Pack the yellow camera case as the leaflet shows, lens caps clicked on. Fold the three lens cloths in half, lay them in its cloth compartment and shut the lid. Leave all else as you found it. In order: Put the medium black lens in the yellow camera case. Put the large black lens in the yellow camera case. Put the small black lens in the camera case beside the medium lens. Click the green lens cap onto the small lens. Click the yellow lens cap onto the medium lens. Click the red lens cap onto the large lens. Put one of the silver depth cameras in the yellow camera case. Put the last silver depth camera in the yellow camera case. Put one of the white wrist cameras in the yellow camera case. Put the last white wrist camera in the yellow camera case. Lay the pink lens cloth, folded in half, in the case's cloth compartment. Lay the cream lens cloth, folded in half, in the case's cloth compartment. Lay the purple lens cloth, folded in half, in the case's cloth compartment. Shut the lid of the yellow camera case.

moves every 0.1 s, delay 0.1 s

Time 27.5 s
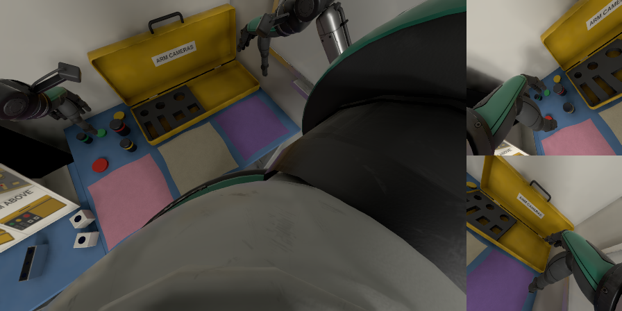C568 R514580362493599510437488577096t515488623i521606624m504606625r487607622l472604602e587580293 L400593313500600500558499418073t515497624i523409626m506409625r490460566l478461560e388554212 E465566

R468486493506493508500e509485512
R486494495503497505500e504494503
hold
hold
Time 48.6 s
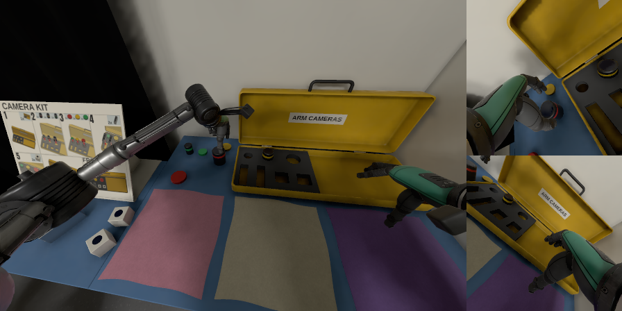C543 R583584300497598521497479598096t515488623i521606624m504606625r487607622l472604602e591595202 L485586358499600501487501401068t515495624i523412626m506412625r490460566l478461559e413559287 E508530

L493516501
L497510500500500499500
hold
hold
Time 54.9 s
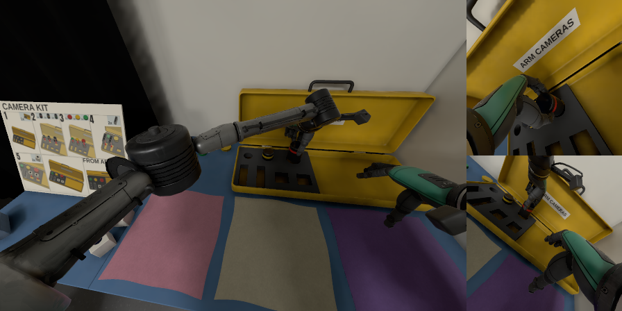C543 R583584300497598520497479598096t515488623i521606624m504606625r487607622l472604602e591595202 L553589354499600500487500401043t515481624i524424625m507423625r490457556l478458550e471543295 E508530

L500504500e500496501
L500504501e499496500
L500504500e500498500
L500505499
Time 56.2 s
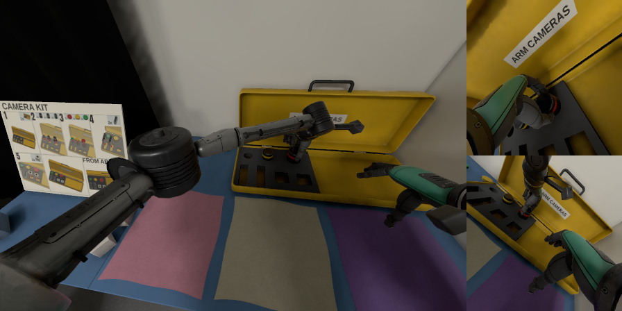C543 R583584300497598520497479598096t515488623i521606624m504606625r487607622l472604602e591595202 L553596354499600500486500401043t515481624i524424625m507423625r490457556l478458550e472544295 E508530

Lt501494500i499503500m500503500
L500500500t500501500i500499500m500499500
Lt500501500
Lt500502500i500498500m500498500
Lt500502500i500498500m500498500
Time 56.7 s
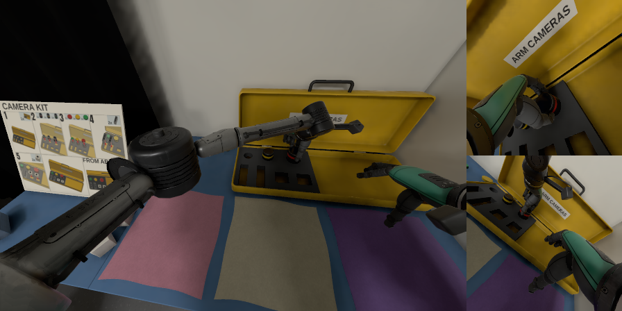C543 R583584300497598520497479598096t515488623i521606624m504606625r487607622l472604602e591595202 L553596354499600500486500401047t515483624i524422625m507421625r490457556l478458550e472544295 E508530

Lt500507500i500494500m500494500r500501501l500501501
Lt500509500i500492500m500492500r500501502l501503503
Li500494500m500495500r500502506l500501504
Lr500501504l501502504
Lt500501500r500501506l501501505
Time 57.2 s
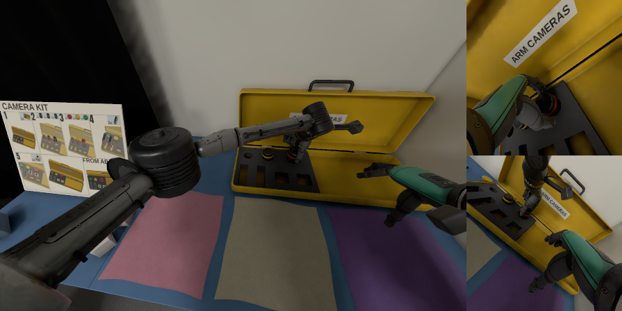C543 R583584300497598520497479598096t515488623i521606624m504606625r487607622l472604602e591595202 L553596354499600500486500401062t515491625i524415626m507414625r490458558l478460553e472544295 E508530

Lr500501505l501501504
Ll500500503
Lr500500502
Lr500500501l500500502
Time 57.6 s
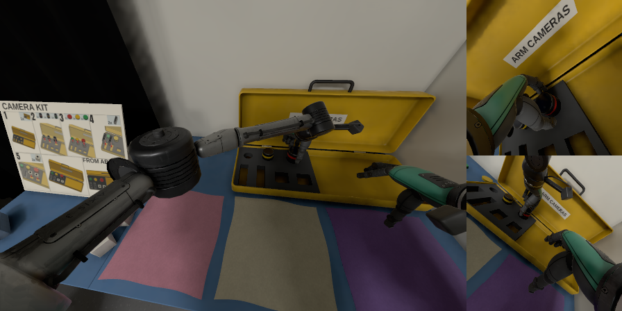C543 R583584300497598520497479598096t515488623i521606624m504606625r487607622l472604602e591595202 L553596354499600500486500401064t515493625i524414626m507414625r490460565l479461558e472544295 E508530

L500499500
L500493500
L499486499
L496482499
L493483498e490488505
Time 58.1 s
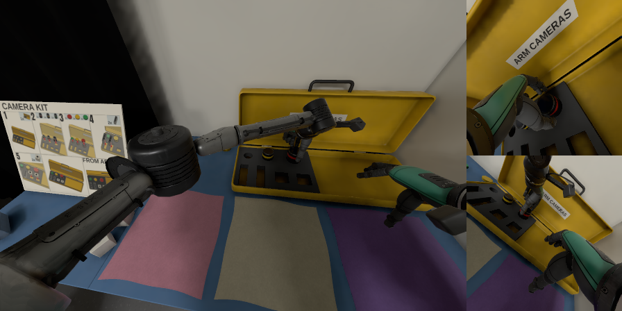C543 R583584300497598520497479598096t515488623i521606624m504606625r487607622l472604602e591595202 L553593354499600500487500401064t515493625i524414626m507414625r490460566l479461560e471543295 E508530

L487484497
L480486496
L474488496500500500500
L468490497t500498500i500502500m500503500
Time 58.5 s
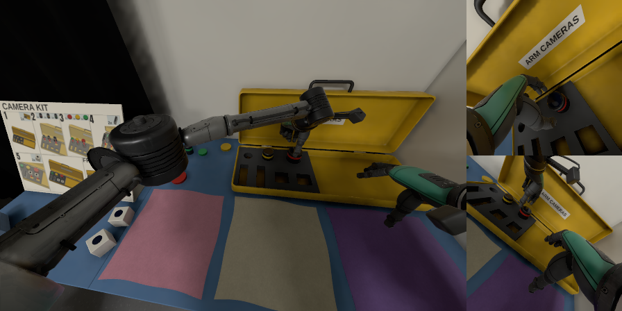C543 R583584300497598521497479598096t515488623i521606624m504606625r487607622l472604602e591595202 L547586353500600501486501401064t515493625i524414626m507414625r490460566l479461560e464539298 E508530

L463493499500498500500t500496500i500504500m500505500
L460496502499496500500t500496500i500505500e463497504
L457498504499495500500t500496500i500504500m500504500
L455499505500495500500t500498500i500501500m500501500
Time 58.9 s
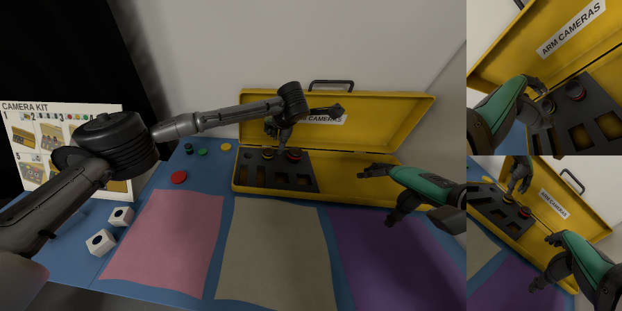C543 R583584300497598521497479598096t515488623i521606624m504606625r487607622l472604602e591595202 L533583352500600501489501401057t515490625i524418626m507418625r490460566l479461560e449539300 E508530

L455500505500495500500t500491499i499504499m500505499r500500499l500499498
L455500505499496500500t500499500i500501500m500501500r500500501l501500500
L455500505499496500500t500492499i499505499m500505499r500500499l500500499e464498494
L454500505499495500500t499503500i500499500m500498500r500500501l500500501
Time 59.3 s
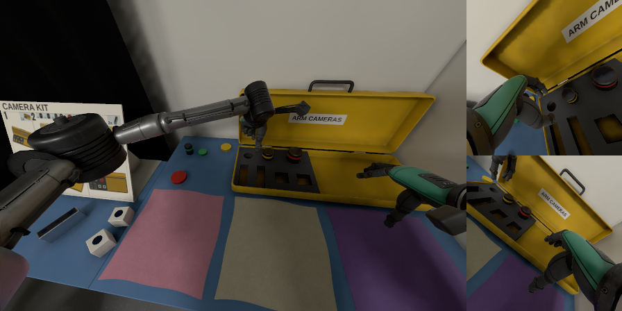C543 R583584300497598520497479598096t515488623i521606624m504606625r487607622l472604602e591595202 L514583354500600501496501400047t516484624i523421625m507422625r490460565l479461559e433540299 E508530

L455499505500495500500i500499500
L455500505500495500500m500497501
L456500507500495501500
L456501508499495500500e472497488
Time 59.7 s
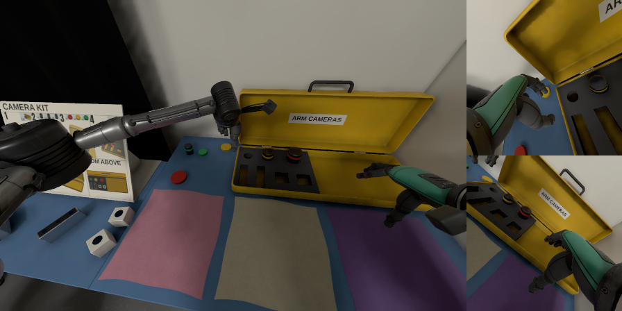C543 R583584300497598520497479598096t515488623i521606624m504606625r487607622l472604602e591595202 L492583356501600502504501400051t515486624i524421625m507420625r490460566l478461560e415540294 E508530

L458502510499496500500
L459502513500496500500
L461503515500495500500
L462504517500495500500
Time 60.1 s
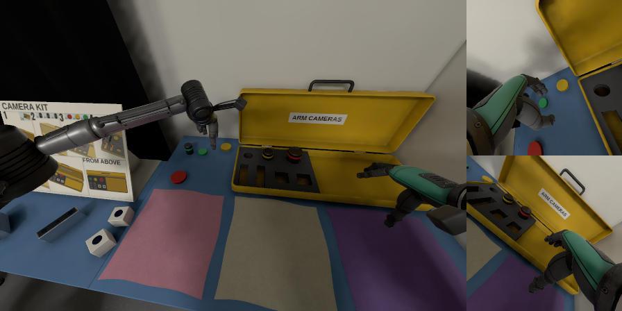C543 R583584300497598520497479598096t515488623i521606624m504606625r487607622l472604602e591595202 L477584360500600501510501400051t515486624i524421625m507420625r490460566l478461560e407539290 E508530

L463504517500495500500
L463505517500495500500e488498492
L465506516500495500500e490498493
L468508514500496500500e492500494
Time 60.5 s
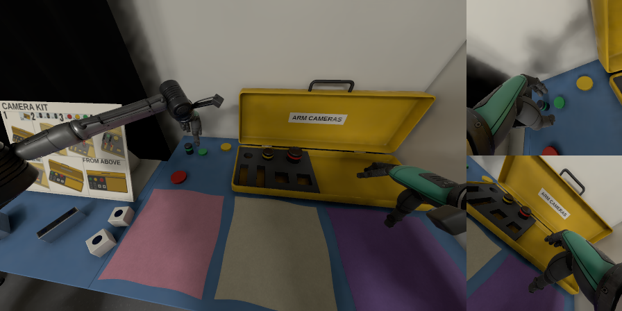C543 R583584300497598520497479598096t515488623i521606624m504606625r487607622l472604602e591595202 L461586367501600501517501401051t515486624i524421625m507420625r490460566l478461560e401540286 E508530

L476512511500497500500
L482516508
L490518505
L495517503
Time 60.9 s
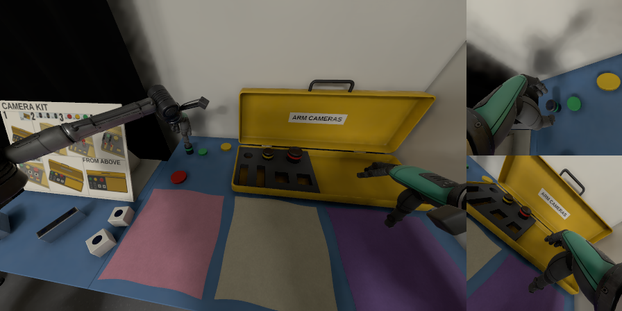C543 R583584300497598521497479598096t515488623i521606624m504606625r487607622l472604602e592595202 L450591372500600500521500402051t515486624i524421625m507420625r490460566l478461560e399541284 E508530

L499511501
hold
hold
hold
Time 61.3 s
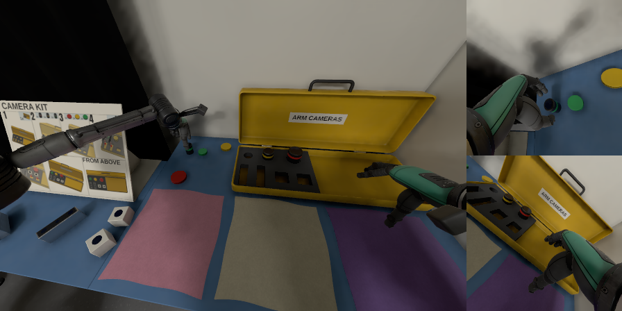C543 R583584300497598520497479598096t515488623i521606624m504606625r487607622l472604602e591595202 L449596373500600500521500402051t515486624i524421625m507420625r490460566l478461560e399542283 E508530

hold
L500504500
L500508500
L500511499
L500510499
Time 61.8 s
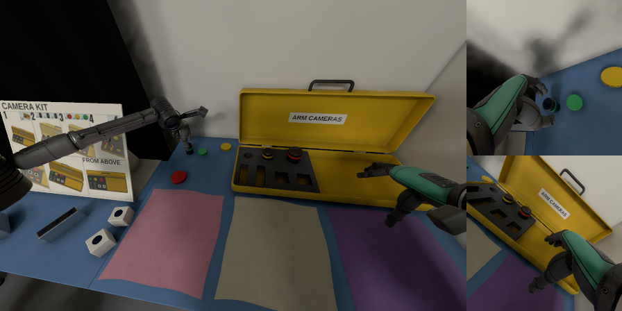C543 R583584300497598520497479598096t515488623i521606624m504606625r487607622l472604602e591595202 L449598373500600501521501402051t515486624i524421625m507420625r490460566l478461560e399543283 E508530

L500506499
hold
hold
Lt500494500i500505500m500505500
hold
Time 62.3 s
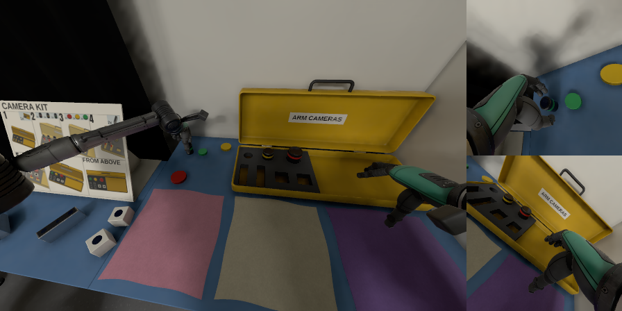C543 R583584300497598520497479598096t515488623i521606624m504606625r487607622l472604602e591595202 L449600372500600501521500402050t515486624i524421625m507421626r490460566l478461560e399544283 E508530

L500500500i500505500m500505500
Lt500496500i500505500m500505500
Lt500496500i500504500m500505500
Li500504500m500505500
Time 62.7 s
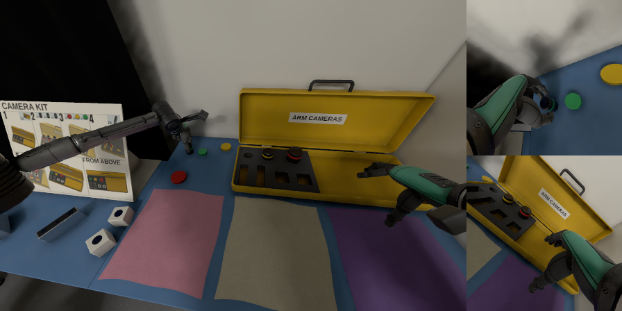C543 R583584300497598520497479598096t515488623i521606624m504606625r487607622l472604602e591595202 L449600372500600501521500402038t515480624i524427625m507427625r490460566l478461560e399544283 E508530

Lt500496500i500504500m500505500
Lt500496500i500504500m500505500
Lt500496500i500504500m500506500
Lt500496500i500504500m500501500
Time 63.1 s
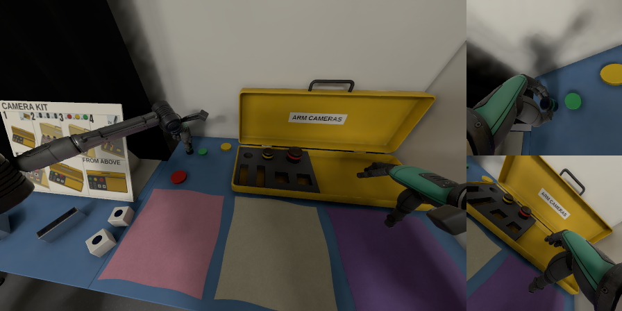C543 R583584300497598520497479598096t515488623i521606624m504606625r487607622l472604602e591595202 L449600372500600501521500402029t515476624i524432625m507432626r490460566l478461560e399544283 E508530

Lt500501500i500505500
Lt500495499i500502500m500504499r500500499
Lt501487497i499505498m499509497r500500497l501500498
Lt502483496i499505498
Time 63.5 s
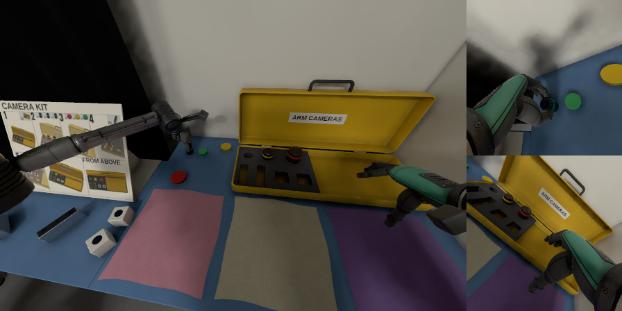C543 R583584300497598520497479598096t515488623i521606624m504606625r487607622l472604602e591595202 L449600372500600501521500402026t515475624i524434626m506434626r490460565l478461559e399544283 E508530

Li499506498r500500497l501500497
Lt501483496i499507498m500509497r500500497l501500497
Lr500500497
Lr500500497l500500498
